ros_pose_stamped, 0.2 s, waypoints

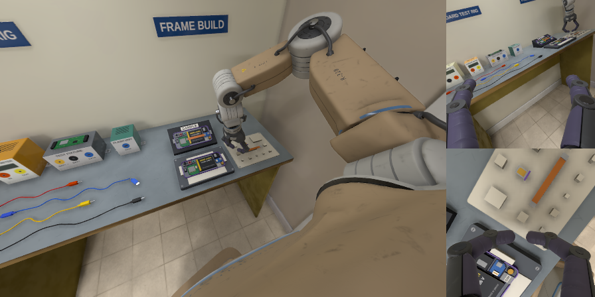R 410 -363 869, 8 -24 -97, -96 -28 0, 14, tips 0 -15 130, 0 15 130. L 171 483 980, 72 -70 -7, -69 -68 -25, 126, tips 0 75 146, 0 -74 147. Base. Head -37 45. Camera 87 -47 1331, 56 -42 -71, -60 -80 0
right_pose: {position: {x: 0.4099, y: -0.3626, z: 0.8687}, orientation: {x: 0.795, y: -0.593, z: 0.105, w: 0.076}}
right_gripper: {position: 0.0136}
right_thumb: {thumb_x: 0.0000, thumb_y: -0.0153, thumb_z: 0.1297}
right_index: {index_x: 0.0000, index_y: 0.0149, index_z: 0.1303}
left_pose: {position: {x: 0.1705, y: 0.4834, z: 0.9798}, orientation: {x: 0.637, y: -0.360, z: 0.660, w: 0.173}}
left_gripper: {position: 0.1261}
left_thumb: {thumb_x: 0.0000, thumb_y: 0.0746, thumb_z: 0.1460}
left_index: {index_x: 0.0000, index_y: -0.0741, index_z: 0.1465}
base: {forward: 0.0000, left: 0.0000, turn_left: 0.000}
head: {pan: -0.647, tilt: 0.794}

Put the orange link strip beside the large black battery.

right_pose: {position: {x: 0.4028, y: -0.3943, z: 0.8655}, orientation: {x: 0.751, y: -0.653, z: 0.073, w: 0.062}}
right_gripper: {position: 0.0137}
right_thumb: {thumb_x: 0.0000, thumb_y: -0.0154, thumb_z: 0.1297}
right_index: {index_x: 0.0000, index_y: 0.0150, index_z: 0.1302}
left_pose: {position: {x: 0.1706, y: 0.4835, z: 0.9797}, orientation: {x: 0.637, y: -0.360, z: 0.660, w: 0.173}}
base: {forward: 0.0001, left: 0.0000, turn_left: 0.000}
head: {pan: -0.645, tilt: 0.794}
